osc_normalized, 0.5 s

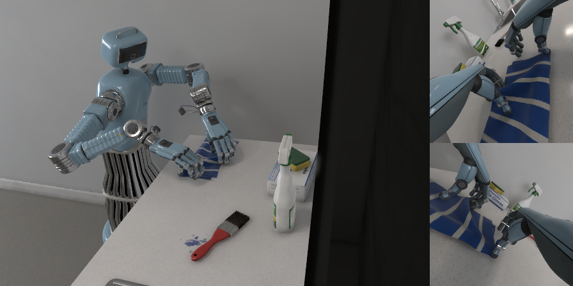R 553 -415 25, 17 -2 -98, 98 -14 17, 60, tips 16 51 128, 25 127 127, 7 128 127, -11 128 122, -27 131 107. L 613 -274 22, -7 11 -99, -67 73 13, 60, tips 16 -51 128, 25 -127 128, 7 -127 127, -11 -128 123, -27 -131 106. Camera 1051 -1419 758, -32 81 -49, 94 32 -8

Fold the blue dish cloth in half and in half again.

[0.038, 0.010, -0.014, -0.027, 0.114, 0.067, -0.63, -0.004, -0.102, -0.007, 0.000, 0.061, 0.000, 0.000, 0.061, 0.006, 0.000, 0.059, 0.000, -0.001, 0.063, 0.000, -0.002, 0.000, -0.002, 0.000, 0.000, 0.000, -0.11, 0.000, 0.000, 0.000, 0.000, 0.000, 0.000, 0.000, 0.000, 0.000, 0.000, 0.000, 0.000, 0.000, 0.000, 0.000]
